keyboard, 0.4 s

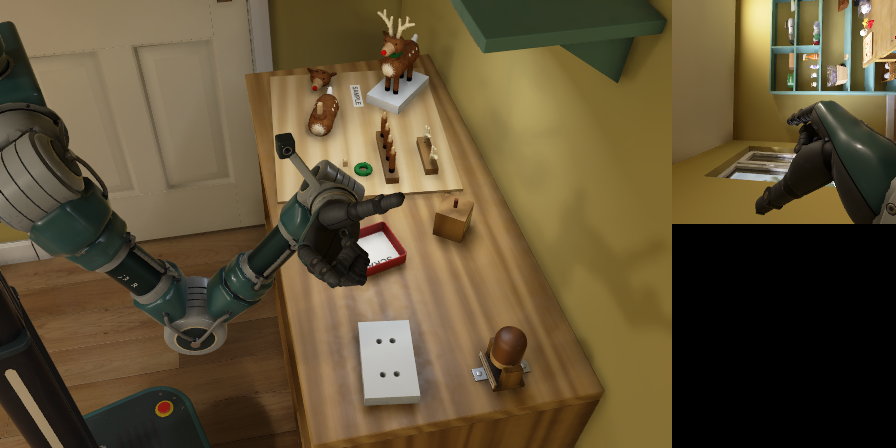R 30 540 491, 54 -63 -56, -58 20 -79, 72, tips 15 -12 123, 15 105 124, 6 43 74, -10 40 66, -21 39 60. Base. Camera 1028, 0 72 69, 100 0 0

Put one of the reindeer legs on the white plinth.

> d42 r39 w66 k25 q29 l9 x1
